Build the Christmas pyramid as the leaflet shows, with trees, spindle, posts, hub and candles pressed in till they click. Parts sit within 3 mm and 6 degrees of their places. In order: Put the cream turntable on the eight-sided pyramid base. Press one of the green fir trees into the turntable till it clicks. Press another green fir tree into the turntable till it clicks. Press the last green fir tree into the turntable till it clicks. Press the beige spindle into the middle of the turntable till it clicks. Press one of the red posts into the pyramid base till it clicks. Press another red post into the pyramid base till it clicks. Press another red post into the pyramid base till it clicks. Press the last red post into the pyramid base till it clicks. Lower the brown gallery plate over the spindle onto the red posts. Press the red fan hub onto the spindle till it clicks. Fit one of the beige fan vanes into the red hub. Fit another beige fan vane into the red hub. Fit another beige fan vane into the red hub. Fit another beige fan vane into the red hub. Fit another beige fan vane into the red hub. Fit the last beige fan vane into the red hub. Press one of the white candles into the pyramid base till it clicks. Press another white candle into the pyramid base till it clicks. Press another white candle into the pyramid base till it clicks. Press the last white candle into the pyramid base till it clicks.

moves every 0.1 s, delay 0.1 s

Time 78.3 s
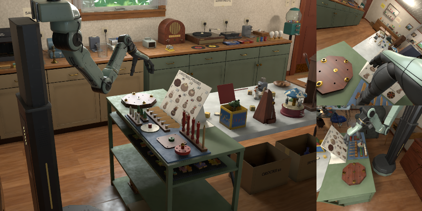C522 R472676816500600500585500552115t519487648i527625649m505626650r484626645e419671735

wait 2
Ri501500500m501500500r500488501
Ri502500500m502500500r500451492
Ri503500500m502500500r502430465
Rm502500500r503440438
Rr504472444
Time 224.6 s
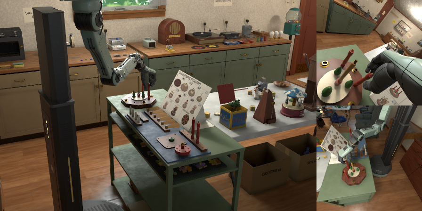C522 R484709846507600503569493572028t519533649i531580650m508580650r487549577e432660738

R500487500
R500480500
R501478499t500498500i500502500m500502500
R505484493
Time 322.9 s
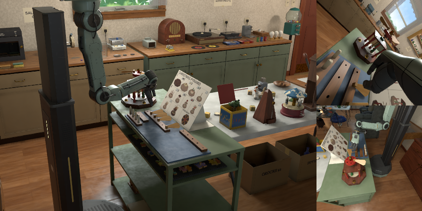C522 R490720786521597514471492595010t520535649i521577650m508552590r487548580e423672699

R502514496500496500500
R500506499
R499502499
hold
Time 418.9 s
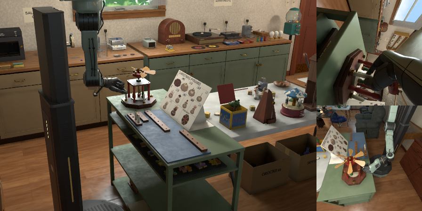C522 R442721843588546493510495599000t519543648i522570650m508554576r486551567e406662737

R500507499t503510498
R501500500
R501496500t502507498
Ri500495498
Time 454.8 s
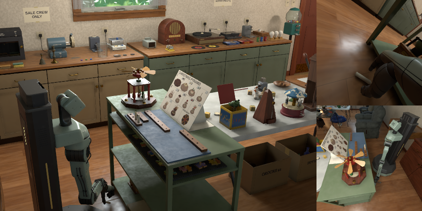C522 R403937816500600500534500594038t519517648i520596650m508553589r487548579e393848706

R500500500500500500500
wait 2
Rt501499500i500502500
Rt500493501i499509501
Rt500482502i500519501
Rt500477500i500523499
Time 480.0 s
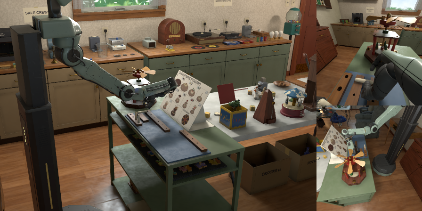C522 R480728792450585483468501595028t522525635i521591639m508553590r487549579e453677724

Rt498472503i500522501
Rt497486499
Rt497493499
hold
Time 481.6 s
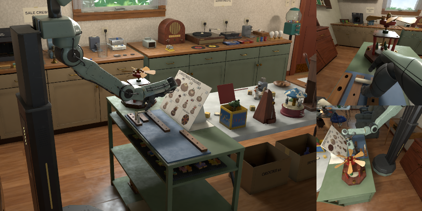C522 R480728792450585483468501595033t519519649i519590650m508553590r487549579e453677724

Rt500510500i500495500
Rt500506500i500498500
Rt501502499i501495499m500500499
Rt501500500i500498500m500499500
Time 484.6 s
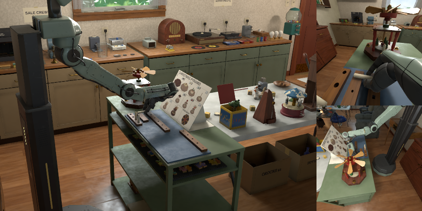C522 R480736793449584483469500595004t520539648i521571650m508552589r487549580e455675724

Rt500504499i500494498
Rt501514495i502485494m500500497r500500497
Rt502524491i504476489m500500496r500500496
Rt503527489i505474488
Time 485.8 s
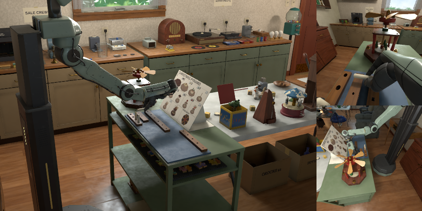C522 R480732793449585483469500595000t519541648i522567650m508553579r487550571e454676724

Rm500501498r500501497
hold
hold
R500499500
R500498500
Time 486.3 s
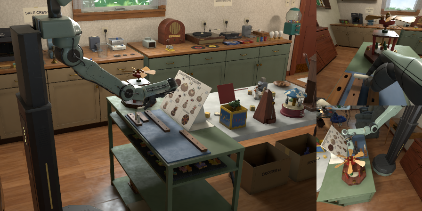C522 R480729793449584483469500595000t519541648i522567650m508554576r486551567e454676724

R500493501501500499500
R499488502501499497500
R496483505503499494500
R492480508505499490500
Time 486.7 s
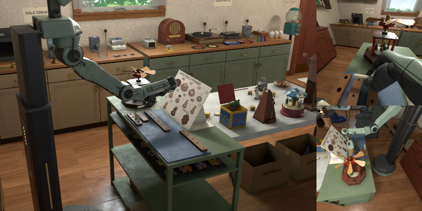C522 R480726793451586484468500595000t519541648i522567650m508554576r486551567e453677724

R487482510506499487500
R483485511506499486500
R478488512506499485500
R475490512507499484500
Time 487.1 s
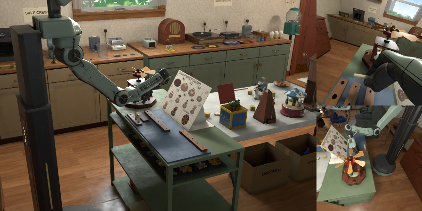C522 R476719797468594491467498594000t519541648i522567650m508554576r486551567e444686722

R473492512508499484500
R471494512508499485500
R470496513507499485500
R470497514507499484500
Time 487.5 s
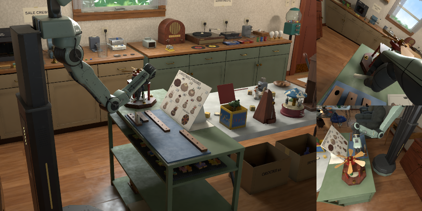C522 R466715802490599501465495594000t519541648i522567650m508554576r486551567e431695719

R470498515508500484500
R470499515508500484500
R471500515508500484500t505526490i505475489m500500499r500501500
R472501516508500484500
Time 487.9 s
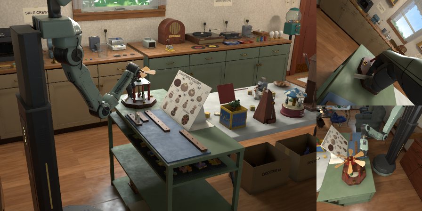C522 R453714810517598514463493593000t519541648i522567650m508554576r486551567e417702714

R474502518509500484500
R476503519509500484500
R479505520508500484500
R482505522508501484500
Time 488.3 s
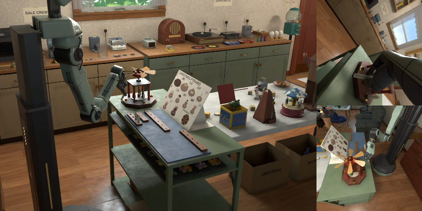C522 R442714818540588526461490592000t520541648i522567650m508554576r486552567e405707709

R487506524509501484500
R491507525509500483500
R496508527509500484500
R502508528509500485500
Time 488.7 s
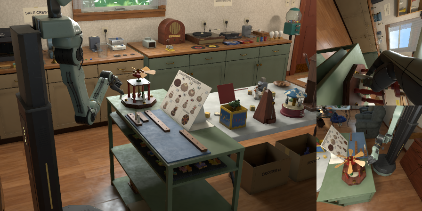C522 R437716829560572535460489591000t520541648i522567650m508554576r486552567e398709706

R507507525507500487500
R509506520505500490500
R511506514504499494500
R511506508
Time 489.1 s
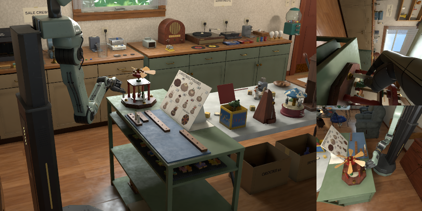C522 R439718840573555542458487590000t520541648i522567650m508554576r486552567e397708708

R508505503500500500500
hold
hold
hold
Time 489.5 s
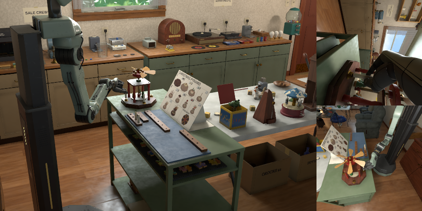C522 R442720842573553543457487589000t520541648i522567650m508554576r486552567e398708709

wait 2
R500501500500500498500
R499502500500500497500
R499503500500500498500
hold
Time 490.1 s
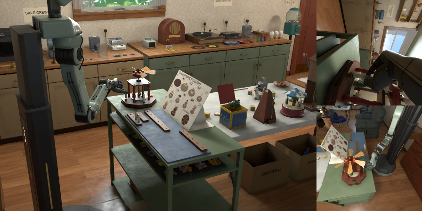C522 R442720842574551543457488589000t520541648i522567650m508554576r486552567e397708709

R500502500
R500502500
R500502500
R500502500
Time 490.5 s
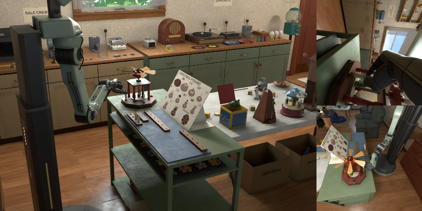C522 R442721842575551543457488589000t520541648i522567650m508554576r486552567e397708709

R500502500
R500503499
R500504499
R500506500
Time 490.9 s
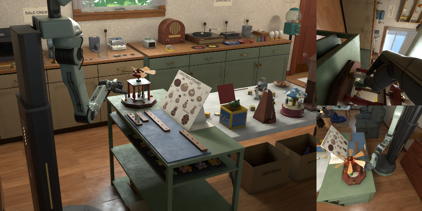C522 R442721842575550543457488589000t520541648i522567650m508554576r486552567e397708708

R500508500
R500500500500500500500
R501500500499500500500
hold
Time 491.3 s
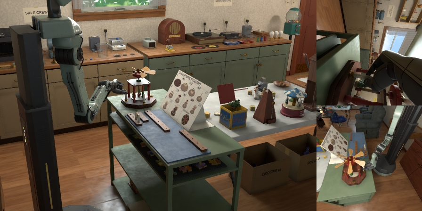C522 R441721842575550543457487589000t520541648i522567650m508554576r486552567e397708708

hold
hold
hold
R500500500
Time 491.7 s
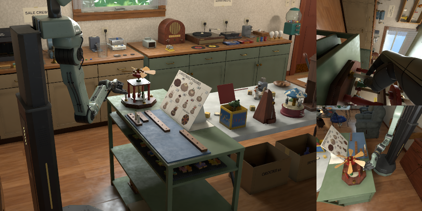C522 R442721842575550543457488589000t520541648i522567650m508554576r486552567e397708708

R500499499
hold
R501499500
hold
hold
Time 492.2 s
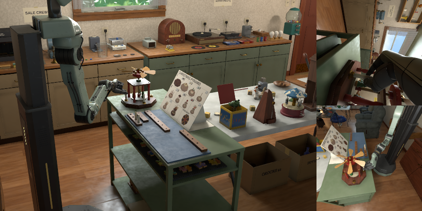C522 R442721842575550543457488589000t520541648i522567650m508554576r486552567e397708708

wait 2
R499499500
hold
R499499499
hold
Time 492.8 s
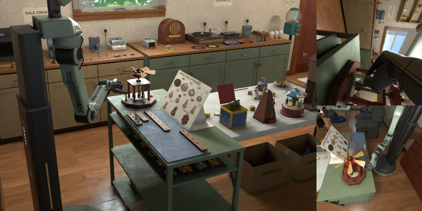C522 R442721842575550543457488589000t520541648i522567650m508554576r486552567e397708708

R500501500
hold
R500502500
R500502500
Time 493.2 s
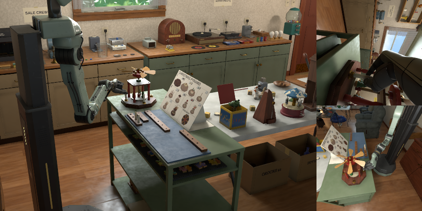C522 R442721842575550543457488589000t520541648i522567650m508554576r486552567e397708708

R500503500
R500503500
R500503500
R500503500
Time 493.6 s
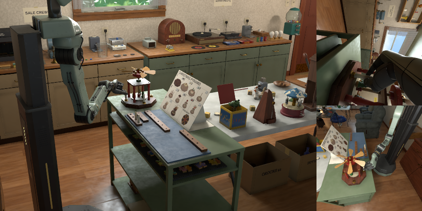C522 R442722842575550543457488589000t520541648i522567650m508554576r486552567e397708708

R500504500
R500505500
R500504500
hold
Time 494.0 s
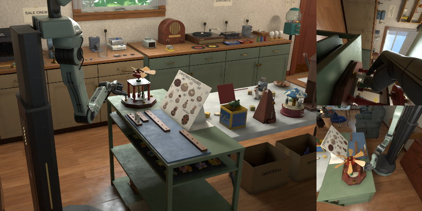C522 R442724842575550543457488589000t520541648i522567650m508554576r486552567e397708708

hold
Rt504530488i505472487
Rt504533486i506469485
R500501500t505533486
R501504500
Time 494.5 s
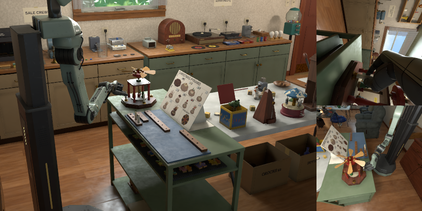C522 R441724842575550543457488589000t520542648i523567650m508554576r486552567e397708708

R501506499
R500507499i506468484
R500510500
R500512500
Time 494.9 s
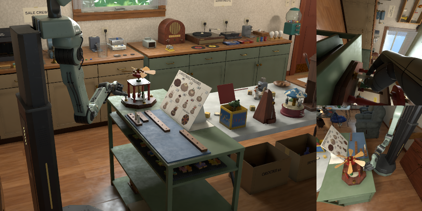C522 R441725842575550544457487589000t518542648i522568650m508554576r486552567e397708707

R501513499
R501514499
R501516500t506532487i507467484
R500501502500500500500
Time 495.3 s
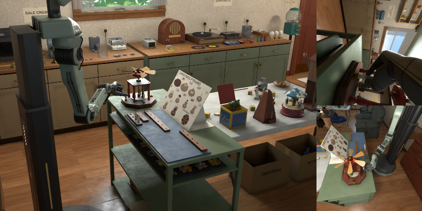C522 R441726842575549544457487589000t516542647i522568650m508554576r486552567e397708707

R501500501499500501500
R501501501
R501501500499500500500
hold
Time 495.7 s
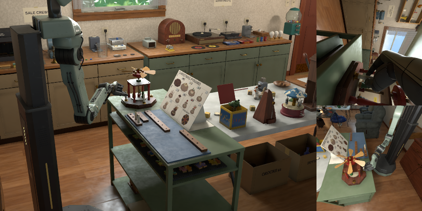C522 R441725842575550544457487589000t516542648i522567650m508554576r486552567e397708707

hold
R501501500499500500500t505527489i505472487
Rt502512497i502488496
R500501500499500500500t500499500i499500500
Ri499500500
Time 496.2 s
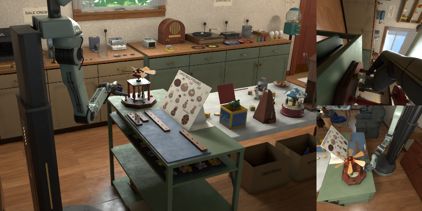C522 R441725842575550543457487589000t516542648i522568650m508554576r486552567e397708707

Ri500501500
Rt501500500
Rt501499499i500502499
Rt502495500i499507499m500500502r500499502
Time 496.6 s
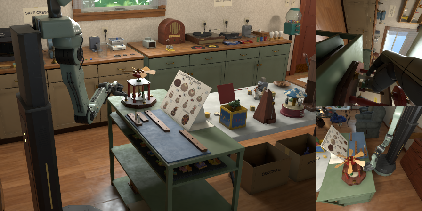C522 R441726842575550543457488589003t516539648i522570651m508554576r486552567e397708707

Rt503493500i499509499m500499506r500498506
Rt503494501i499507500m500499505r500499506
Rt502499501m500499508r500499507
R496499498i500500501m500500505r500499506
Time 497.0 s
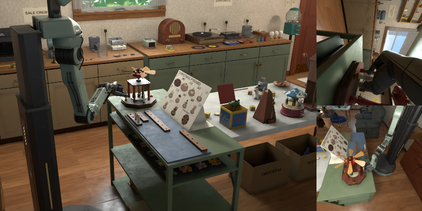C522 R441726842575550543457488589013t519533648i521578650m508553581r487550573e397708707

R491497495i500501500m500500508r500498506
R484495489i500499500m500500503
R479493483500501501500m500500503
R482491472499504502500m500500502
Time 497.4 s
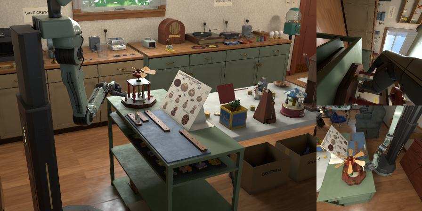C522 R436724838575551543457488589012t519534649i521579650m508552588r487548580e396709705

R490487462498507503500
R500484456497509504500
R509482455497511505500
R516481456497511505500
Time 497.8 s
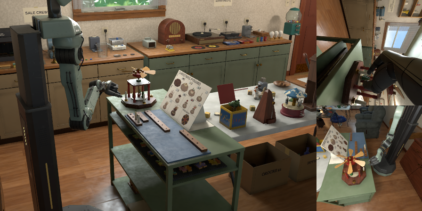C522 R434718821576556534467489594011t519534649i521578650m508552590r487548580e393711694

R520480457497511505500
R523480458497511505500
R525479459497510505500
R527480461497510506500
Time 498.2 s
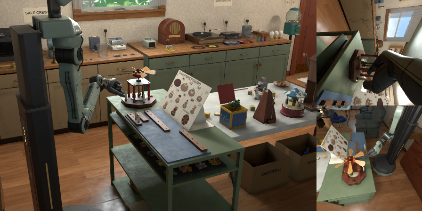C522 R443710802575563520482490598011t519534649i521578650m508552590r487548580e393712687

R529480462497510506500
R531480463497510506500
R532480463498510505500
R533481463498510506500
